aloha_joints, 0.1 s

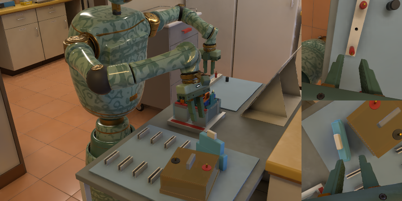R joints 97 36 -78 90 -145 116 29, 599 -209 190, 23 -7 -97, -28 -96 1, 27. L joints 76 95 -78 128 111 -93 -30, 343 424 94, 0 0 -100, 100 -2 0, 29. Torso joints 261. Base. Camera 1043 -1094 725, -53 73 -43, 82 57 -5
[1.324, 1.659, -1.366, 2.227, 1.942, -1.628, -0.522, 0.26, 1.691, 0.633, -1.364, 1.570, -2.539, 2.028, 0.507, 0.25, 0.261, 0.000, 0.000, 0.000]

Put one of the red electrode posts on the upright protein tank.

[1.305, 1.642, -1.381, 2.216, 1.910, -1.607, -0.512, 0.26, 1.691, 0.632, -1.364, 1.568, -2.538, 2.028, 0.506, 0.25, 0.261, 0.000, 0.000, 0.000]
